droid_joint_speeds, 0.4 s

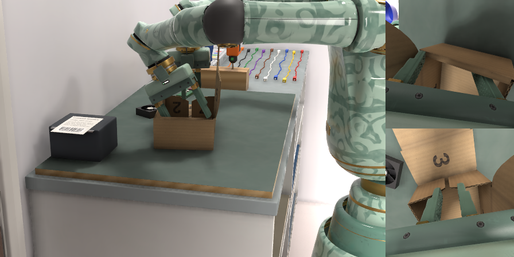R joints 98 28 -89 95 125 -110 14, 508 -108 92, -7 0 -100, -100 1 7, 27. L joints 106 15 -108 71 159 -117 -5, 492 102 84, -48 7 -87, 87 -10 -49, 80. Torso joints 233. Base. Camera 380 1358 478, 8 -95 -31, -100 -9 1

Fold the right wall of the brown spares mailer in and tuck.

[0.00, 0.00, 0.00, 0.00, 0.00, 0.00, 0.00, 0.72, -0.04, 0.00, 0.00, -0.01, -0.05, 0.03, -0.02, 0.27, -0.001, 0.000, 0.000, 0.000]
